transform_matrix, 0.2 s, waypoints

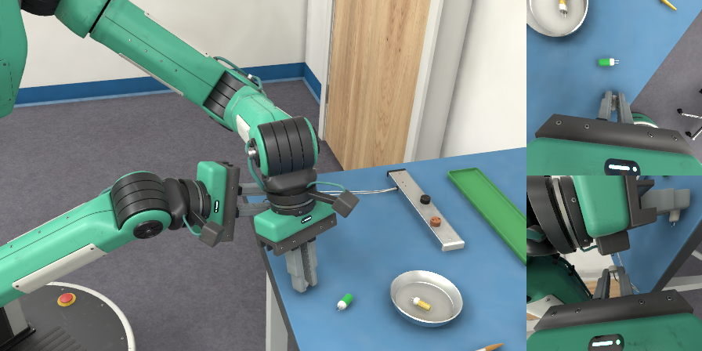R 562 279 85, 38 89 -27, 16 -35 -92, 16. L 666 229 17, 25 -6 -97, -20 -98 1, 11. Camera 1003 -266 610, -53 63 -57, 76 64 0
right matrix: 0.912 0.159 0.377 0.562 -0.305 -0.348 0.886 0.279 0.273 -0.924 -0.269 0.085; gripper: 0.016
left matrix: 0.947 -0.201 0.251 0.666 -0.192 -0.979 -0.060 0.229 0.258 0.009 -0.966 0.017; gripper: 0.011

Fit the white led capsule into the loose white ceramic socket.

right matrix: 0.912 0.160 0.377 0.562 -0.305 -0.348 0.886 0.279 0.273 -0.924 -0.269 0.085; gripper: 0.010
left matrix: 0.949 -0.189 0.252 0.665 -0.178 -0.982 -0.064 0.231 0.259 0.016 -0.966 0.039; gripper: 0.008
